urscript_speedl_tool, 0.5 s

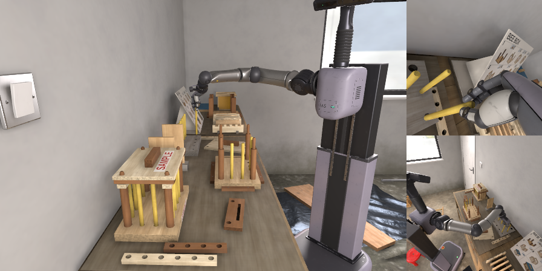R -47 273 1472, 0 100 0, -47 0 89, 6, tips 13 29 104, 20 47 106, 5 48 106, -8 34 53. Base. Camera 483, -1 28 96, 100 2 0

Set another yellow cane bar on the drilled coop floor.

speedl(in_tool([0.002, -0.211, -0.018, 0.00, 0.01, -0.31]), a=5)
rq_move(255)
set_thumb([0.000, 0.000, 0.000])
set_index([0.000, 0.000, 0.000])
set_middle([0.000, 0.000, 0.000])
set_ring([0.000, 0.000, 0.000])
set_base([0.000, 0.000, 0.000])
